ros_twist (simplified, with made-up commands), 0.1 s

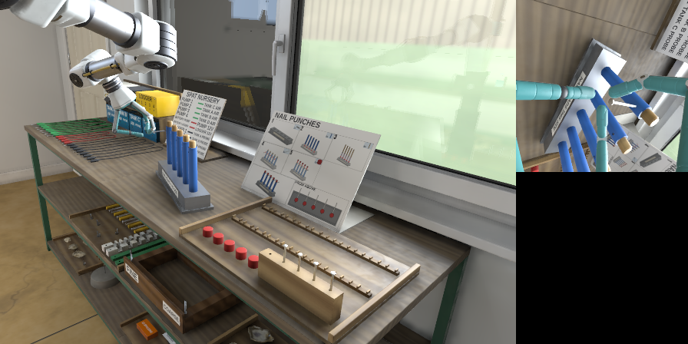R 484 -668 153, -12 -49 -87, -21 -84 50, 21, tips 0 -17 167, 15 8 168, -15 8 168. Base. Camera -739 -121 509, 71 -62 -34, -64 -76 4

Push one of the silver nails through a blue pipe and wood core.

twist: {linear: {x: 0.000, y: 0.000, z: 0.000}, angular: {x: 0.00, y: 0.00, z: 0.00}}
gripper: {position: 0.016}
thumb: {thumb_x: 0.000, thumb_y: 0.046, thumb_z: 0.008}
index: {index_x: -0.039, index_y: -0.017, index_z: 0.004}
middle: {middle_x: 0.040, middle_y: -0.021, middle_z: 0.001}
cmd_vel: {linear: {x: 0.000, y: 0.000}, angular: {z: 0.00}}
